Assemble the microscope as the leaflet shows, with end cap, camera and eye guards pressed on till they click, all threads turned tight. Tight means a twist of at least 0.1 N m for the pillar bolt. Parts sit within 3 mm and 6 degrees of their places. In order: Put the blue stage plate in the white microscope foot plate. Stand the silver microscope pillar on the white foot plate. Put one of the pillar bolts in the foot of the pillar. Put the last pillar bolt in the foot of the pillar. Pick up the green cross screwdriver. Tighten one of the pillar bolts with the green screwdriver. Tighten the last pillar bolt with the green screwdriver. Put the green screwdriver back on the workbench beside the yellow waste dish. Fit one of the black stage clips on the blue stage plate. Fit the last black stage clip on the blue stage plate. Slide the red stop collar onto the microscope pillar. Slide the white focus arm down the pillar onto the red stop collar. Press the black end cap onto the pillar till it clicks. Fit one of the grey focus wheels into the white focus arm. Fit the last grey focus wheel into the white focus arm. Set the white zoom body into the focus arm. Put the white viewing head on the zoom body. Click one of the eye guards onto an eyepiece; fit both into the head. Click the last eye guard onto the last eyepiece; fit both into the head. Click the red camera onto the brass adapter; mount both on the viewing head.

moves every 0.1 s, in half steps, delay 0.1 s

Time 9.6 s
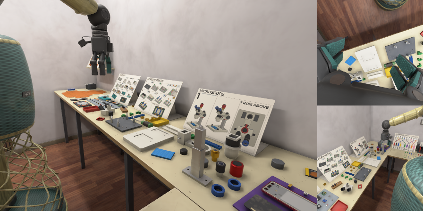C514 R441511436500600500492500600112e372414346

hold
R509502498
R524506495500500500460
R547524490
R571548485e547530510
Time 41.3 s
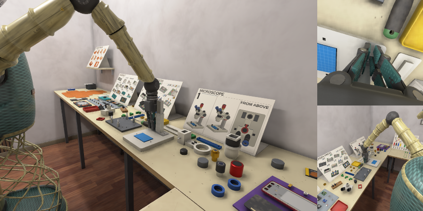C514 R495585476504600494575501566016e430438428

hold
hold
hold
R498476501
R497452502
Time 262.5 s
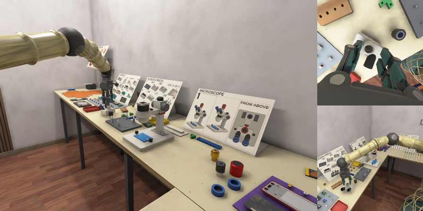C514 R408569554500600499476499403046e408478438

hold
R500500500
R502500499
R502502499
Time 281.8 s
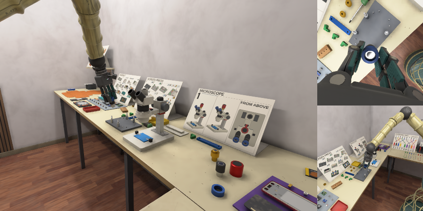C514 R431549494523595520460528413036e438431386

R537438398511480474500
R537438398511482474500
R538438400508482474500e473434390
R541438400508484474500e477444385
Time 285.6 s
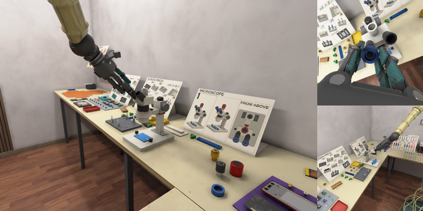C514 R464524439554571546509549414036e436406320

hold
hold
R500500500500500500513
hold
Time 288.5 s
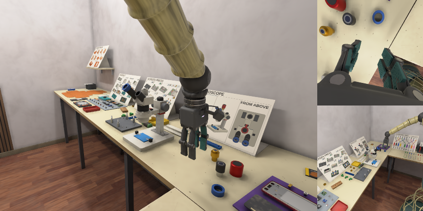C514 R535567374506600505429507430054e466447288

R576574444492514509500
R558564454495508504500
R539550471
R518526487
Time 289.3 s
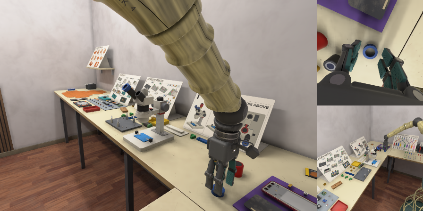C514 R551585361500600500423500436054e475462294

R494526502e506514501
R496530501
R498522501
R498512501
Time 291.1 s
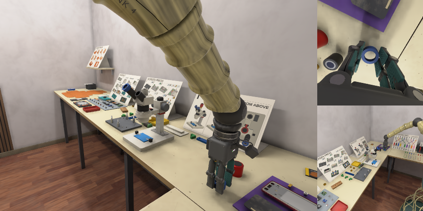C514 R551583363500600500428500431036e475462294

R523440545500438500500e507508512
R516456555499438498500
R506472565500444500500
R499490563500454500500
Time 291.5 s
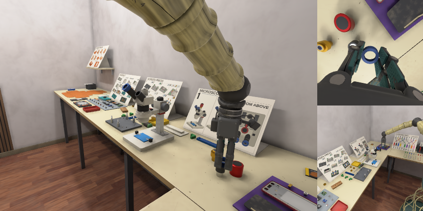C514 R556571372500600500463500407036e476462297

R499502548502468499500
R499516526502482499500
R500526507
R500518503502498499500
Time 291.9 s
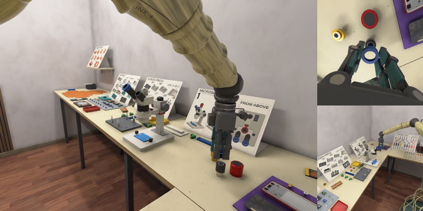C514 R556571382500600500488500401036e478464305

R498506504
hold
hold
R500500497
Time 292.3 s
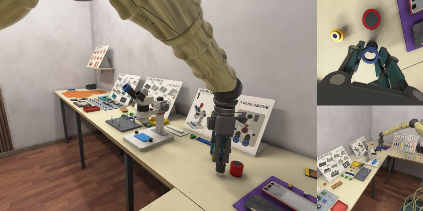C514 R556574383501600501489501401036e479465305

hold
R499498498
hold
R500502500
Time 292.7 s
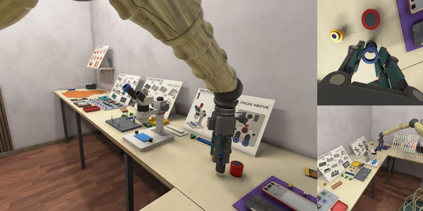C514 R556574382501600501489501401036e479465305

R506508498
R509512498498500501500
R510510500
R506506501
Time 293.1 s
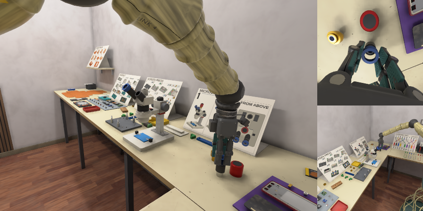C514 R558576382500600500489500401036e479467306

R500504500499500498500
R498508501
R498514501
R498518501
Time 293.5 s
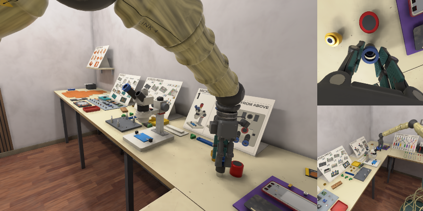C514 R558578382500600499489499401036e480467307

R500518500
R500518500
R497520500
R499522498
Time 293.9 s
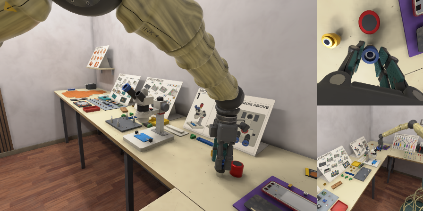C514 R559580382501600500489500401036e480469308

R499522498
hold
R498522501
hold
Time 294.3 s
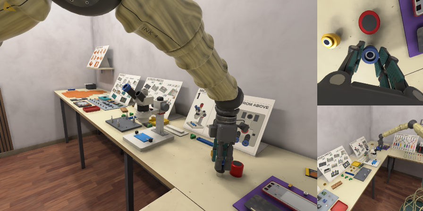C514 R559581382501600500489500401036e480469308

R497506500e501506492
R496476501e495494484
R484448505503498500500
R464428509505494496500
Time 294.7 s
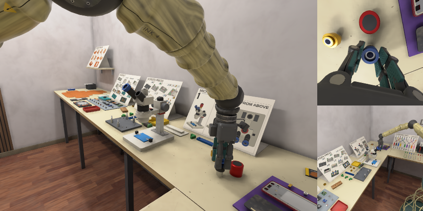C514 R558578382501600500489500401036e480469307

R442424516506488491500
R427420522509484488500
R417418526511480484500
R414416529513476483500e462454429
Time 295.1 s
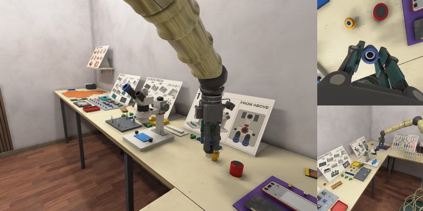C514 R546562386508599506499506400036e474458297

R413420530513476480500e463464433
R410424537515474479500e462464441
R405428540512472476500e461464451
R405430540511472474500e465464459
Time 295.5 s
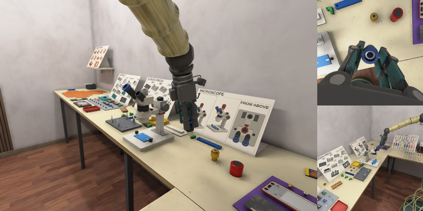C514 R527545394522596518519514403036e465448283

R405434540511474474500e465464466
R405434540511474474500e464464475
R405434543510474473500e464462482
R405434543507474472500e464458492
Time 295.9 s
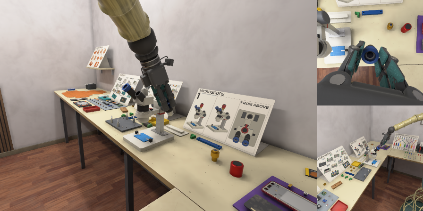C514 R507531402536588531541515410036e457440276

R405436543506476471500e466456501
R407440542505480474500e468456507
R407452542505482476500e475464516
R403470544503484478500e506498518
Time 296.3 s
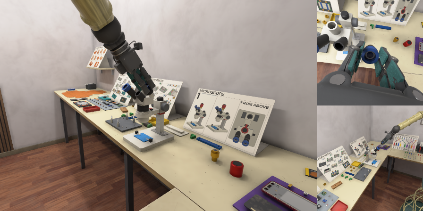C514 R487518412548578541558508419036e449430276

R408488543503486480500e533528521
R424500539504490485500e529518533
R454508532503494490500e516502535
R485514524502496496500
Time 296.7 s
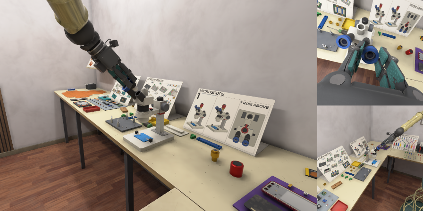C514 R469516420554570547565501424036e452431282

R504516515
R508510507
R502502503500500500500
hold
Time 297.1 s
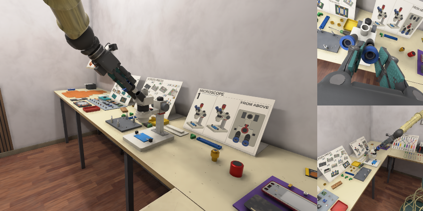C514 R469518423554569548566501425036e454431286

hold
hold
R502500499
hold
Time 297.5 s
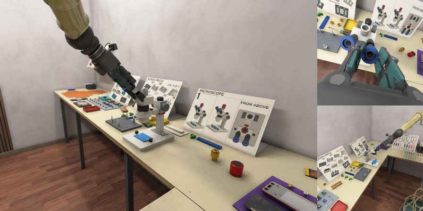C514 R469518423554569548566500425036e454431286

hold
hold
R501504504
R503508508
R504508509
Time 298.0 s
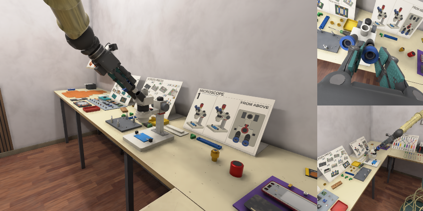C514 R469518423554569548566500425036e454431287

R505504506
R505506506
R506512508
R506510508
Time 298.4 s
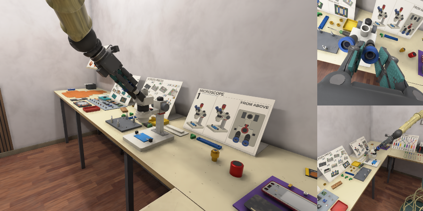C514 R471520425554569548566500425036e455431289

hold
hold
hold
hold
